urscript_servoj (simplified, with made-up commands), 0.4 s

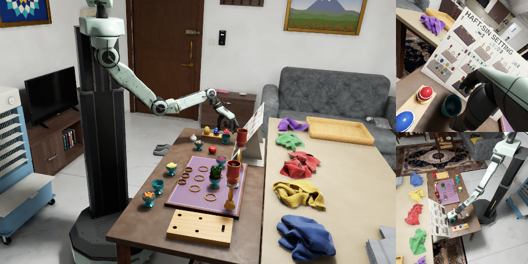R joints -83 37 68 -23 -76 38, 224 708 880, 0 -1 -100, 71 71 -1, 75, tips 19 9 149, 31 103 150, 8 103 150, -13 48 80. Torso joints 645. Base. Camera 1737 -414 1642, -79 47 -39, 50 87 5
servoj([-1.4555, 0.6453, 1.1912, -0.3984, -1.3329, 0.6587])
rq_move(88)
set_thumb([0.019, 0.009, 0.149])
set_index([0.031, 0.103, 0.150])
set_middle([0.008, 0.103, 0.150])
set_ring([-0.013, 0.048, 0.080])
set_torso([0.645])
set_base([0.000, 0.000, 0.0000])

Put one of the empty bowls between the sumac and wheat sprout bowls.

servoj([-1.4566, 0.6375, 1.1631, -0.4056, -1.2888, 0.6785])
set_ring([-0.013, 0.048, 0.079])
set_base([0.000, 0.000, -0.0003])
